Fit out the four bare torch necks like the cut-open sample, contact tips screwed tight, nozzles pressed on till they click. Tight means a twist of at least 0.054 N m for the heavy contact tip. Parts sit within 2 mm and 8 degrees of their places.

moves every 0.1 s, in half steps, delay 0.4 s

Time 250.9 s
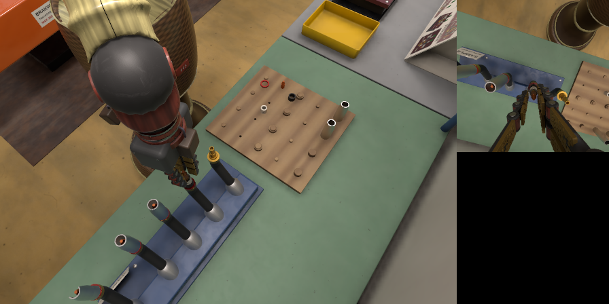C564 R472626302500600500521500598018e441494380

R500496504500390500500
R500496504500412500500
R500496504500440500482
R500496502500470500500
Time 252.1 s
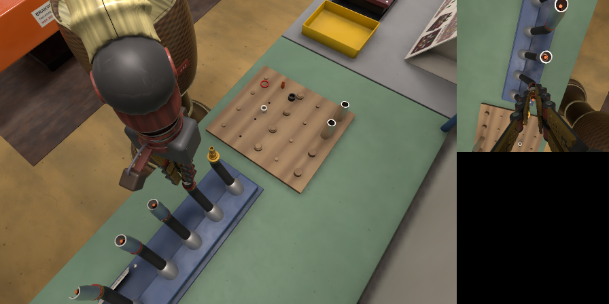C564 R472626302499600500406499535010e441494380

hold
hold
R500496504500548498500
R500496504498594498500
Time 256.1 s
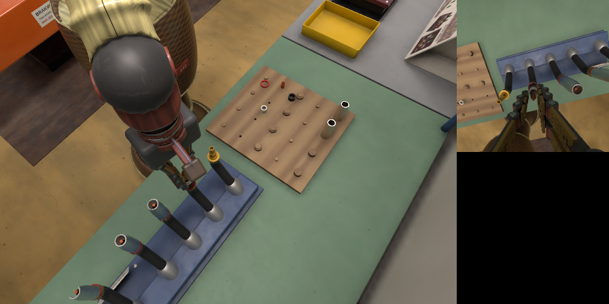C564 R472626302500600500423500436018e441494380

R498496504500384500500
R498496502500386500500
R498498502500386500500
R498498502500384500500
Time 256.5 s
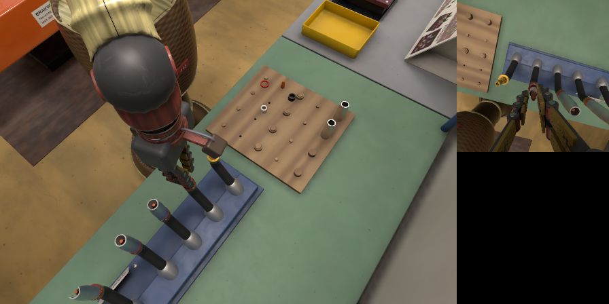C564 R472626303500600500477500403018e441494381

R498496504500384500500
R498496504500386500500
R498496502502386500500
R498496502502386500500
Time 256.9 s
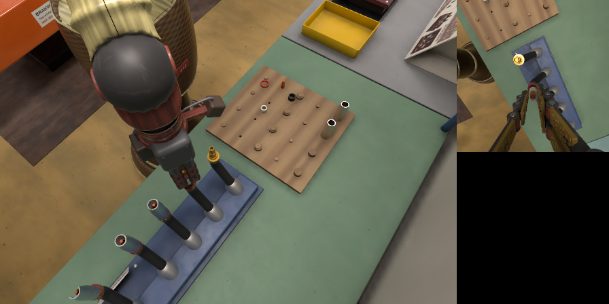C564 R472626303500600500557500418018e441493381

R498496500500384500500
R498496502500384500500
R498496502500386500500
R500496502500386500500
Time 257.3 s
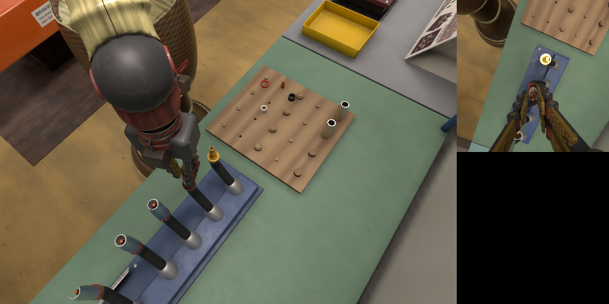C564 R472626303500600500599500488018e441493381

R500498502500386500500
R500498502500384500500
R500496502500384500500
R500496502500386500500
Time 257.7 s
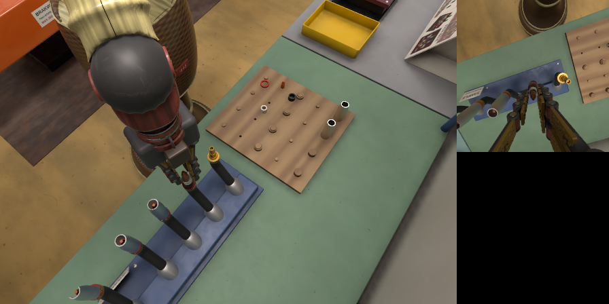C564 R472626302500600500575500566018e441493380

R500496502500386500500
R500496502500384500500
R500496504500384500500
R500496504500390500500
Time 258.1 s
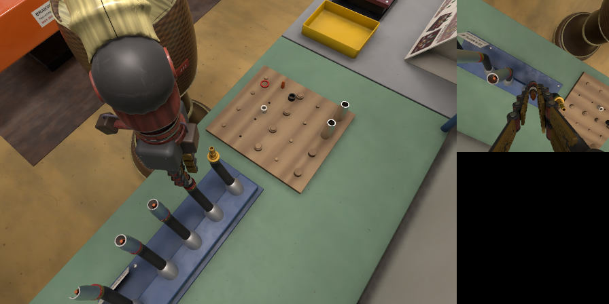C564 R472626302500600500490500599018e441494380

R500496504500414500500
R500496502500440500482
R500496502500470500500
R500496502500490500500
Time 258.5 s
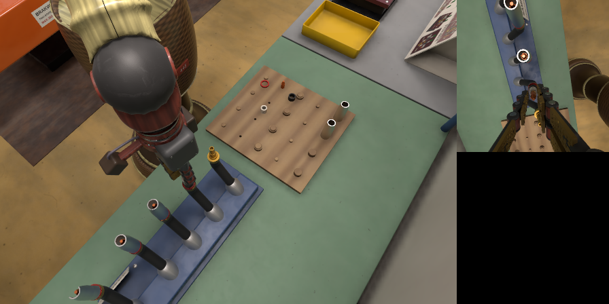C564 R472626302499600500425500567018e441494380

hold
hold
hold
hold
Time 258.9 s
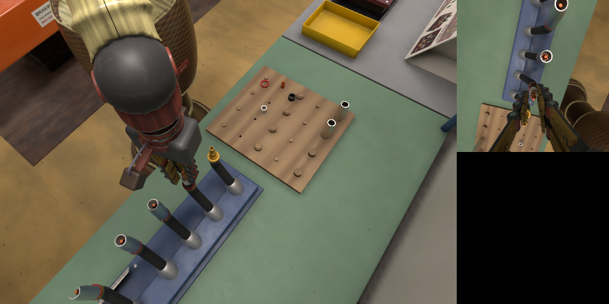C564 R472626302499600500406499535018e441494380

hold
hold
hold
hold
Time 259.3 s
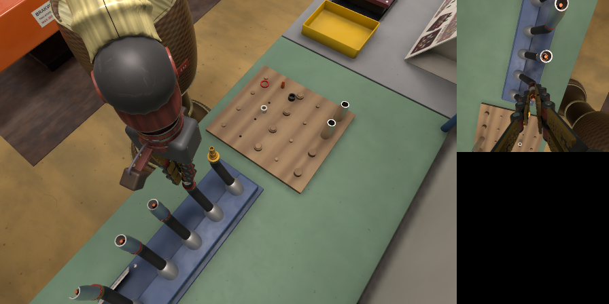C564 R472626302499600500406499535009e441494380

hold
R500496502500548498500
R500496502498594498500
R500496502498614500500
